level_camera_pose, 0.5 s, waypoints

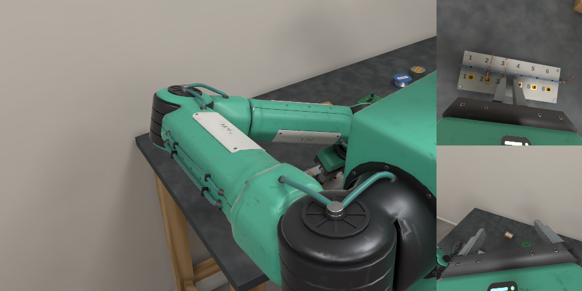R 418 264 980, -64 47 60, 59 -21 78, 110. L 214 709 821, -19 91 37, 88 -1 47, 15. Camera 1601, -4 59 80, 100 6 0
R604566495436547560559479578110 L553677455481591537588499547015

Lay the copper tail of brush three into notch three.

R605566495436547561559479578110 L553676456481591537588499547015
